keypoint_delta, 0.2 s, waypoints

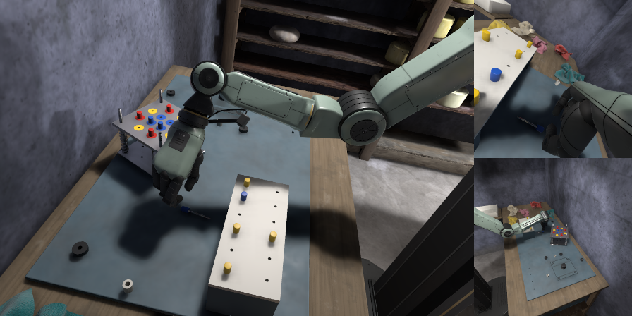R -58 546 481, 1 100 0, -43 0 -90, 10, tips 23 36 129, 24 77 130, 8 52 90, -14 49 79. Base. Camera 1493, 8 66 75, 99 -12 0

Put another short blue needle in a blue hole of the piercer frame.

R500516501502500504500500495t500499500i500501500m500500500r500500500 B500500500
